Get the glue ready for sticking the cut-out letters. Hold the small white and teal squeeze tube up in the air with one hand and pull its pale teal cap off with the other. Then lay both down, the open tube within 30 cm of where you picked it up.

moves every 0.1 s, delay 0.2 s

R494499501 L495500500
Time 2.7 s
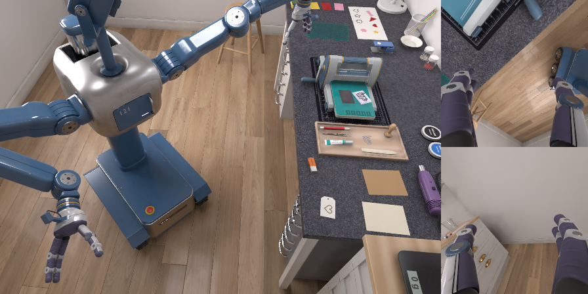C552 R412701314536507407415543471126t500425646i512574647m488574647e319660389 L589707572500600500424500436126t500575645i512426647m488426647e516673548

R492499500500501500500 L495499500
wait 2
L496501500
hold
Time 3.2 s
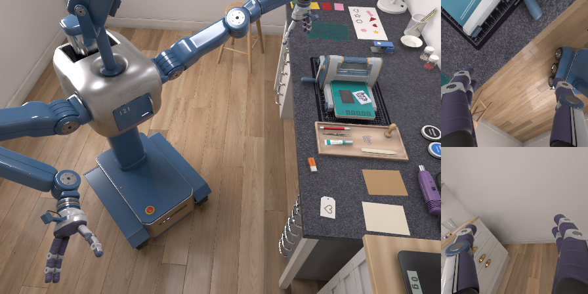C552 R412701313535507407415543471126t500425646i512574647m488574647e319659389 L589706572500600500424500435126t500575645i512426647m488426647e517673548

hold
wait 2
R494498502t500501500i500499500m500499500 L496500499t500499500i500501500m500501500
R495496502498500501500t500512500i500488500m500488500 L498497495501499498500t500488500i500512500m500512500e496493502
R496494501496499503500 L502494490502497496500i500512500m500512500e492489507
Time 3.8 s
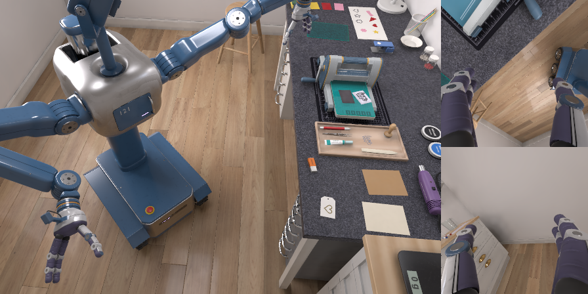C552 R412701313535507407415543471126t500425646i512574647m488574647e320659389 L589706572500600500424500435126t500575645i512426647m488426647e517674547

R498490501494498506500t500510499i500490499m500490499 L507488481503495493500t500490500i500511500m500511500e492486504
R500487501491497508500t500507499i500490499m500490499 L511484472505493491500t500493500i500511500m500511500
R503485501488496510500t500506500i500489500m500489500 L517482464505491488500t500494500i500511500m500511500
R505483502486495511500t500506500i500488500m500488500 L520482459505491486500t500494500i500511500m500511500
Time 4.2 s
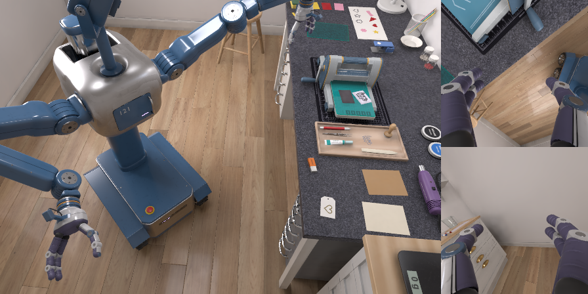C552 R413698314537503407413536467105t500438646i512560647m488560647e321657390 L594702566507600504428508431106t500562646i512439647m488439647e513670551

R506481503486495511500t500506500i500488498m500488498 L520483456504491485500t500494500i500511500m500511500
R506482504486495511500t500507500i500488494m500488494 L519486455502492485500t500493500i500511500m500511500
R506483505485496512500t500508500i500487488m500487488 L519489453501494485500t500492500i500511500m500511500
R507484505485496512500t500509499i500487486m500487486 L519493451500495484500t500491500i500512500m500512500
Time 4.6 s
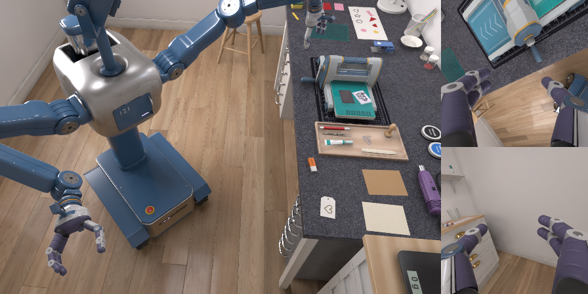C552 R418691314544491411412513455082t500446646i512545645m488545645e323655390 L604694548525596514441527424084t500555646i512453647m488453647e511662549

R508485506486496511500t500509495i500489490m500489490 L517498451499495484500t500491500i500512500m500512500
R508485508485496511500t500509491i500491495m500491495 L515503450497496485500t500491500i500512500m500512500
R508486508485496511500t500510489i500498499m500498499 L513507451496497486500t500492500i500512500m500513500
R508487508485496511500t500512489i500497500m500497500 L512511451496498487500t500489499i500506499m500506499
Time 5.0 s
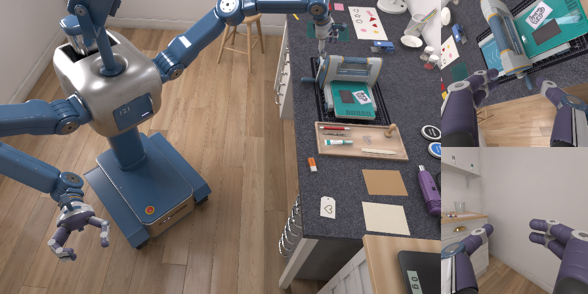C552 R424684317552480417415487450055t500457643i512529631m488529631e326652390 L614691526545587518456539419060t500544646i512467647m488467647e510656542

R509487509485496511500t500510492 L510515451495499488500t500488499i500506499m500506499
R509489510485496511500t500508496 L508519452494500489500t500488500i500504500m500504500
R510489512485496510500t500497503i500497499m500497499 L506522453494500490500t500492500i500500501m500500501
R510490512485496510500t500504501i500491497m500491497 L504524454494500491500t500491498i500508498m500508498
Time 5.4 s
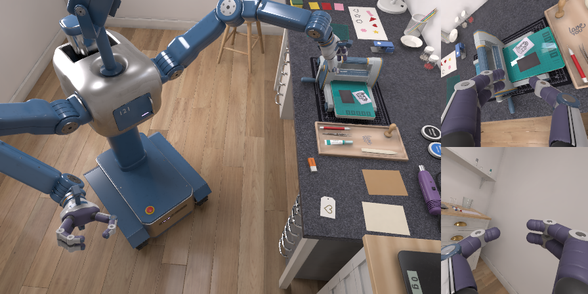C552 R430678321561471426422461451038t500471630i512526631m488526631e328650391 L621696504560578514466542416038t500531645i512476646m488477646e510653534

R510492512485496510500t500503499i500501500m500501500 L502527455493501492500t500495500i500502500m500501500
R510493513484496510500i500503501m500503501 L501531455493501492500t500491498i500508498m500508498
R510493514484496510500 L499532457493501493500t500482494i500513496m500513496
R510494514484497510500 L497534458493501495500t500501501i500497501m500498501
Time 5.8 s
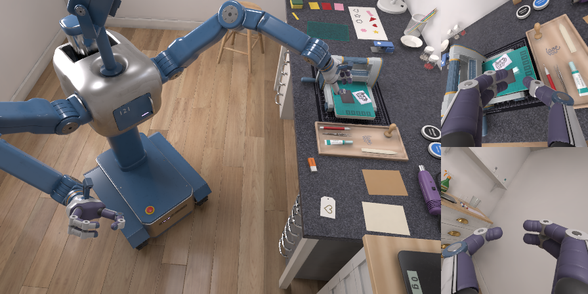C552 R436675326570466437433439458031t500474630i512522630m488522630e331648391 L624706482570571507471538412024t500522645i512481646m488481646e512653525

R510495514484497510500 L495535460493501496500i500493502m500493502
R510496515484496510500 L493537460493502496500
R509497514485496508500 L492535463493502497500
R506498512488497506500 L492531469493501498500
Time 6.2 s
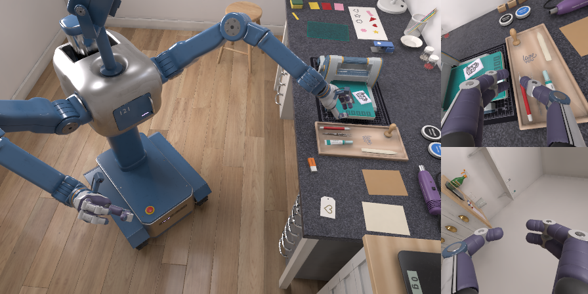C552 R443673332579463450445421472034t500474629i512525631m488525631e335646392 L624720463576565500472531409021t500519645i512481646m488482646e514655512

R504498510491498505500 L492527476495501499500
R501498506494499503500 L492519483496501499500
L494509493
R497498501
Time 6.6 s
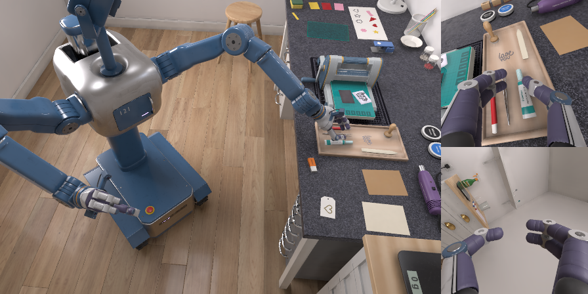C552 R447672337584463460454413483034t500474629i512525631m488525631e337644392 L622733449577563493471525407025t500522646i512479647m488479647e515660500

R497498501500500500500
hold
hold
hold
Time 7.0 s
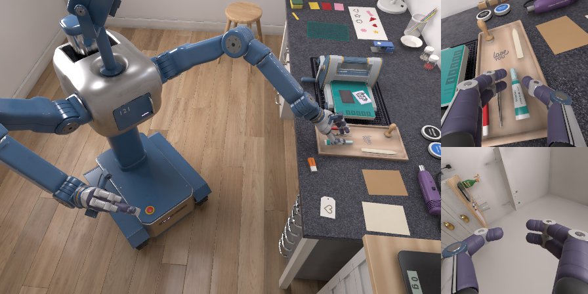C552 R447672338584463461454413484034t500474629i512525631m488525631e338644392 L622734447578563492471523407025t500522646i512479647m488479647e515661498

R495499500
R494498500 L496499505
hold
L496499504
hold
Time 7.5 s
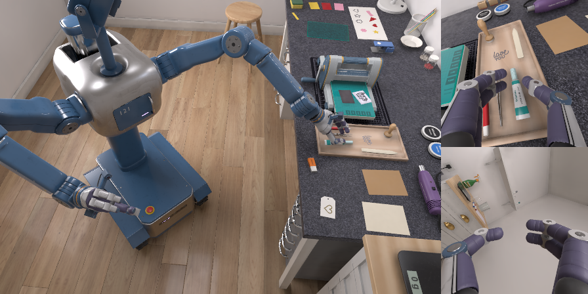C552 R447672338584463461454413484034t500474629i512525631m488525631e337644392 L622734447578563492471523407025t500522646i512479647m488479647e515661498

hold
L498503504
L499507505
L501511505
L502514505499500500500
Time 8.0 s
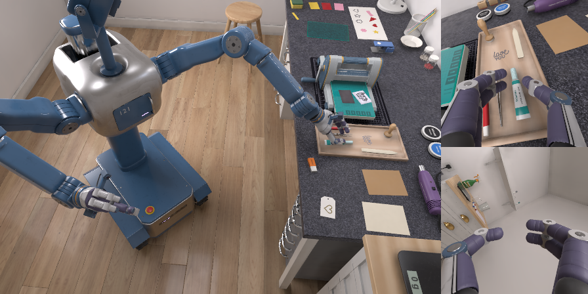C552 R447672338584463461454413484034t500474629i512525631m488525631e337644392 L622735447578563492471523407025t500522646i512479647m488479647e515661498

L501515504
L500513504
L498509504500500500500
L496505504
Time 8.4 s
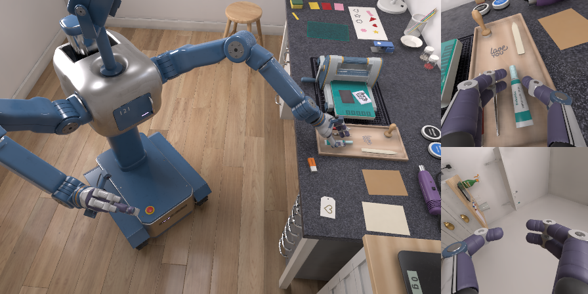C552 R447672338584463461454413484034t500474629i512525631m488525631e337644392 L624741447577563491471522407025t500522646i512479647m488479647e517665497

hold
hold
L496501504t500495500i500505500m500505500
hold
Lt500495500i500505500m500505500
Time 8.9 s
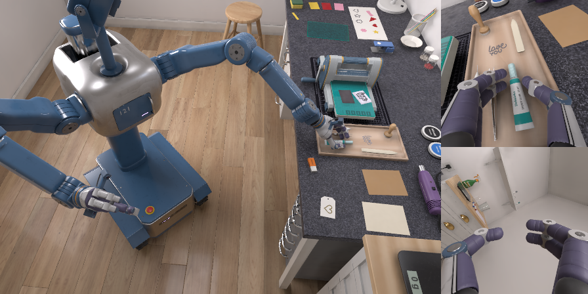C552 R447672338584463461454413484034t500474629i512525631m488525631e337644392 L624743447577563491471522407025t500521646i512479647m488479647e518667496

Lt500495500i500505500m500505500
Lt500495500i500505500m500505500
Lt500495500i500505500m500506500
Lt500500499i500505500m500501499
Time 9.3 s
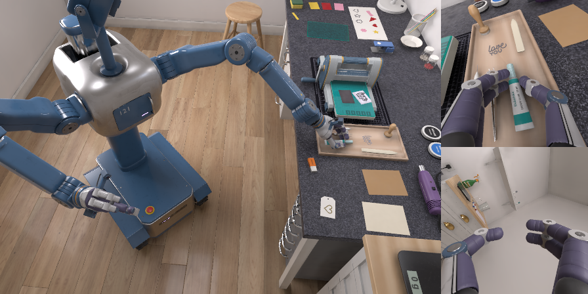C552 R447672338584463461454413484034t500474629i512525631m488525631e337644392 L624743447577563491471522407015t500516646i512485647m488483647e518667496

Lt500501499i500505500
Li500505500
Li500506500
Lt500495498i500503498m500505498
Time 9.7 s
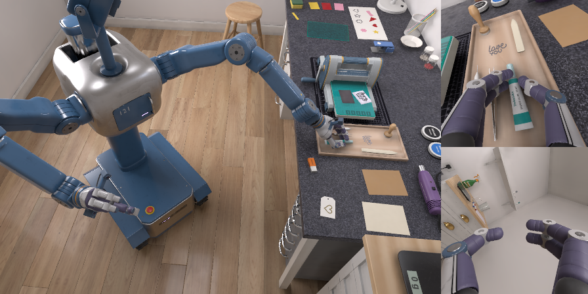C552 R447672338584463461454413484034t500474629i512525631m488525631e337644392 L624743447577563491471522407011t500515646i512490647m488484647e518667496

Lt500489496i500506496m500508497
Lt500486494i500507495m500511496
Lt500488495i500506497m500511496
L496498504t500492497
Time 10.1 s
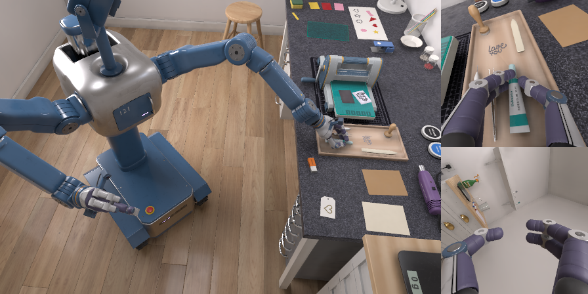C552 R447672338584463461454413484034t500474629i512525631m488525631e337644392 L625743447577563491471522407007t500513645i512494646m488484646e518667496

L496495505t500497499i500498501m500508497
L495489504t500499500i500497502m500507498
L493482504i500497502
L492476504m500506498
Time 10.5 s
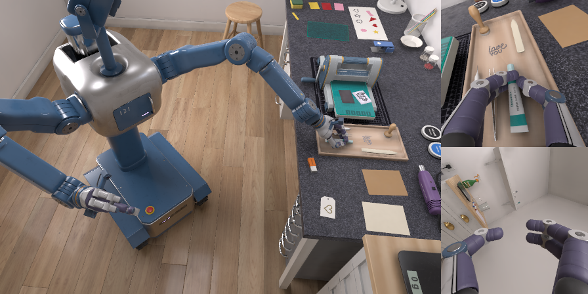C552 R447672337584463461454413484034t500474629i512525631m488525631e337644392 L625742447577563491470522407003t500511644i512499643m488484646e518666496

L491474505t500496498
L491476505
L491482504
L493489504
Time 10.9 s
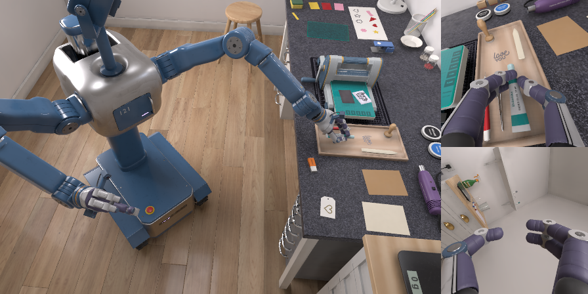C552 R447672337584463461454413484034t500474629i512525631m488525631e337644392 L623733448577563491470522407005t500513645i512496645m488484646e516661499

hold
L497499504
hold
hold
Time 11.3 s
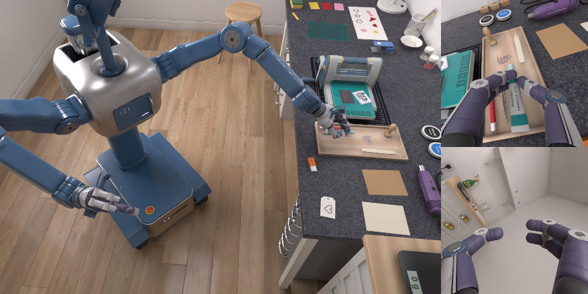C552 R447672337584463461454413484034t500474629i512525631m488525631e337644392 L621728448577563491471522407005t500513645i512496645m488484646e514658501

R497499502498500501500 L491499501500499502500
R499500505496499503500 L484498498500498505500
R502501508492498504500 L473497494500497508500
R504501511489497505500 L464497491499496512500
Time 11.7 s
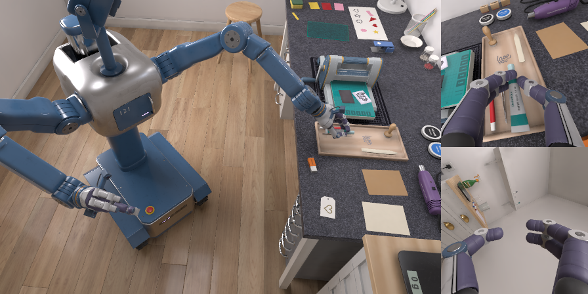C552 R447672338584463461455412485034t500474629i512525631m488525631e337644392 L621728448576564491471522407005t500513645i512496645m488484646e514658500

R507502514486497507500 L456495487499495515500m500507498
R508502517484496508500 L451496485499495518500t500494498i500501499m500508498
R508503518483495508500 L448495483499495519500t500493498i500502499m500509498
R508505518483495508500 L448495483499495519500t500492497i500503498m500510496
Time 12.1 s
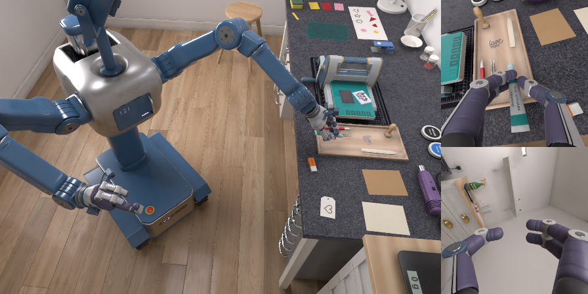C552 R450673342589464470462408498034t500474629i512525631m488525631e339643392 L607727442566575494473516405005t500513645i512496645m488484646e509652498

R508506517483495508500 L449496483499494519500t500491497i500504499m500512496
R507506518483495507500 L449496483499494520500t500490496i500504498m500513495
R506507518483495507500 L449495482499494520500t500491496
R505509518483494507500 L449495483498495519500t500490496m500514495
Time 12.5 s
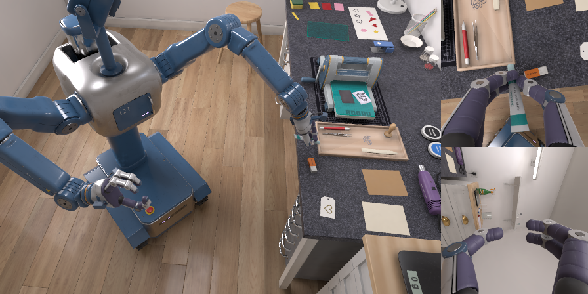C552 R455675351594470486473406519034t500474629i512525631m488525631e342642393 L585726434543590497477508403003t500511645i512499644m488484647e501646492

R505510518483494506500 L449495483498495520500
R505510518483494506500 L449496483499494520500
R504510517483493506500 L450497483499494519500
R503512517483493506500 L449497483499494519500
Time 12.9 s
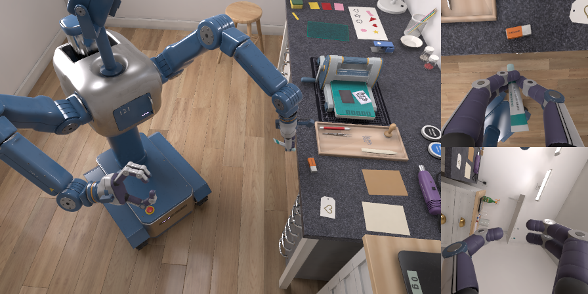C552 R459679359597477501479411541034t500474629i512525631m488525631e346640394 L563724426516599498484501401001t500511645i512500643m488484647e495644486

R502513517483493505500 L449496483498495520500
R501513517483492505500 L450496483498495520500
R501514516483492505500 L449497482499494520500
R500514515484492505500 L450497483499494519500
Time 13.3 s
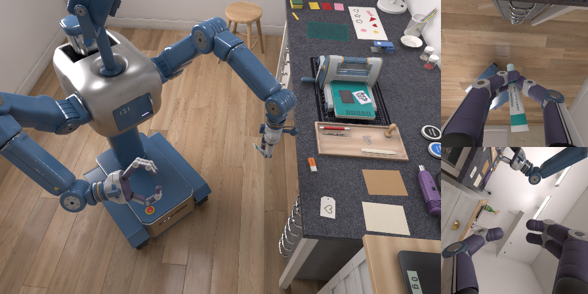C552 R461685366598488516480423561034t500474629i512525631m488525631e350639394 L541723418489599497492496400001t500511645i512500643m488484647e491643480

R499515515483492505500 L448497483499494520500
R498515516483491504500 L448497483498494520500
R497516515484491504500 L450497483498495520500
R497517514484490504500 L449498483499495520500
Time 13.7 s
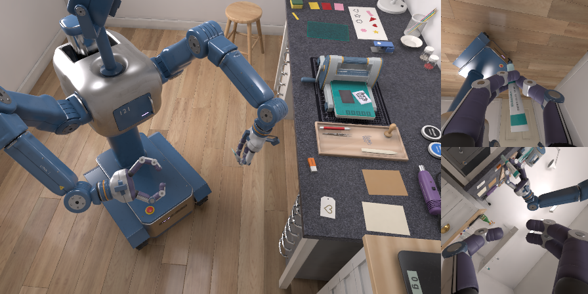C552 R462692374596501530477439576034t500474629i512525631m488525631e354637395 L519722409462592493502494400001t500511645i512500643m488484647e487644475

R496517513484490504500 L448498483499494520500
R494517512484490504500 L448498483499494520500
R494516511485490503500 L449497483498494519500
R494514510487491503500 L449497483498494519500
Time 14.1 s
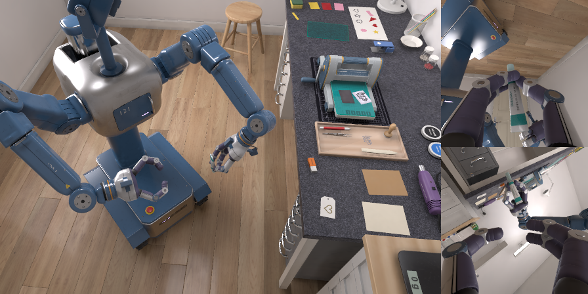C552 R461700380590515541468457585034t500474629i512525631m488525631e359636396 L497721401439578488512494401001t500511645i512500643m488484647e482645470

R495511508490493502500 L453498485499495518500
R496507505493495501500 L461498488499496515500
R497504503 L471498491499497511500
L482499495499498507500
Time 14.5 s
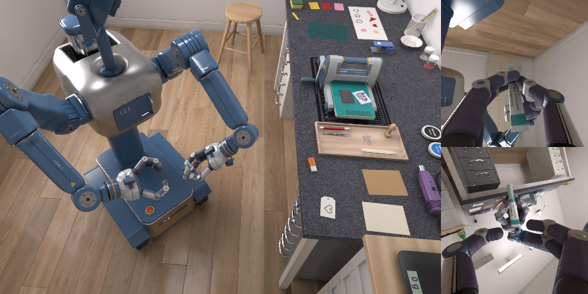C552 R459707384583527549458473586034t500474629i512525631m488525631e362636397 L475720393422559481521497402001t500511645i512500643m488484647e475646464

R498499501500500501500 L490499499t500493497i500500501m500513495
L496499501t500497499i500497501m500510496
Lt500498500i500497502m500509497
Lt500498499
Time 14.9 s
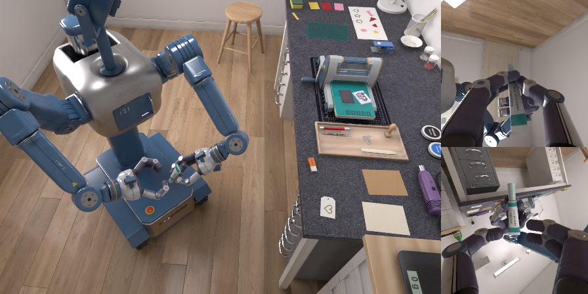C552 R459709385581529550456475586034t500474629i512525631m488525631e363636397 L467719390416550478525499403001t500511645i512500643m488484647e471647461

hold
Lt500495498
R499498501
R500498501 L498499502
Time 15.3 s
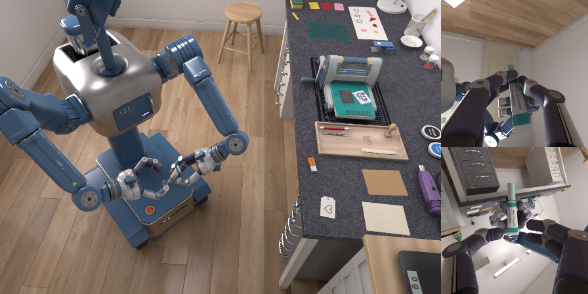C552 R459709385581529550456475586034t500474629i512525631m488525631e363636397 L467720390416550478525499403005t500513646i512497645m488485647e471647461

hold
hold
hold
R501501503
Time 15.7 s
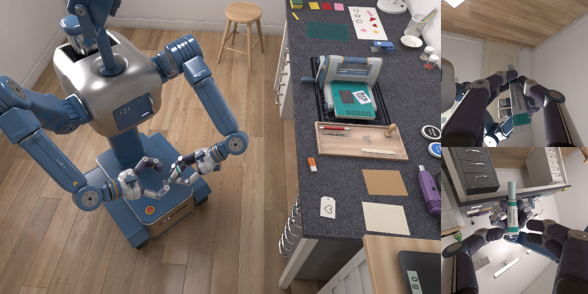C552 R459708385581529550456475586034t500474629i512525631m488525631e364635397 L467720390416550478525499403005t500513646i512497645m488485647e471647461

R505502505501500501500
R510503507502500503500
R514504508502501503500
R514504509501501502500
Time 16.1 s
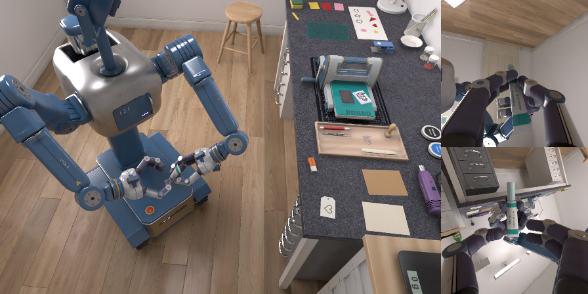C552 R461709386581530551456473586034t500474629i512525631m488525631e366635398 L467720390416550478525499403005t500513646i512497645m488485647e471647461

R512504509501500501500
R508502507
R504501504
R501500502
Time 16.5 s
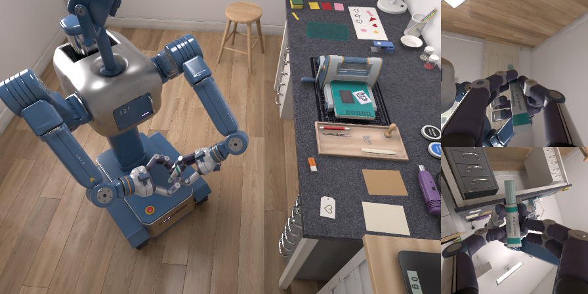C552 R467711390580531551457470585034t500474629i512525631m488525631e377634402 L467720390416550478525498403005t500513646i512497645m488485647e471647461

hold
hold
Rt500505500i500495500m500495500
hold
Ri500495500m500495500
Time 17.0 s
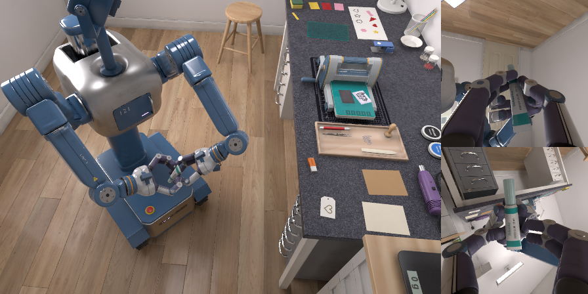C552 R468712390580531551457470585034t500474629i512525631m488525631e380634403 L467720390416550478525499403005t500513646i512497645m488485647e471647461

Rt500502500i500495500m500495500
Rt500502500i500495500m500495500
Rt500502500i500495500m500495500
Rt500503500i500495500m500495500
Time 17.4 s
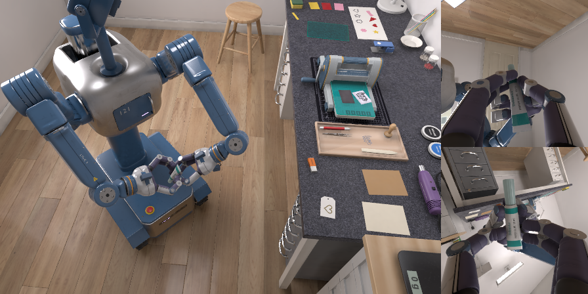C552 R468712390580531551457470585022t500479630i512519631m488519631e380634403 L467720390416550478525499403005t500513646i512497645m488485647e471647461

Rt500498500i500495500m500499500
Ri500495500m500501500
Rt500504497i500498498m500496498
Rt500513493i500493495m500490495 Lm500507498
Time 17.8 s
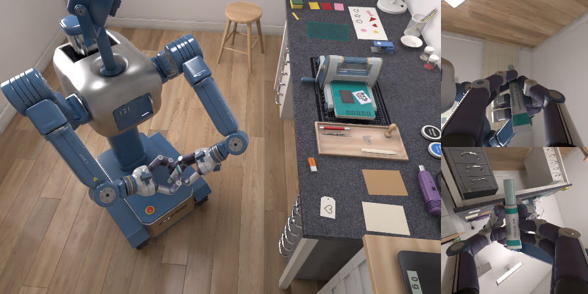C552 R468712390580531551457470585019t500479630i512514631m488516631e380634403 L467720390416550478525498403005t500513646i512497645m488485647e471647461

Rt500519489i500488492m500486492
Rt500518490i500487492m500486492
Rt500518490i500486492m500485492
Ri500486492m500484492
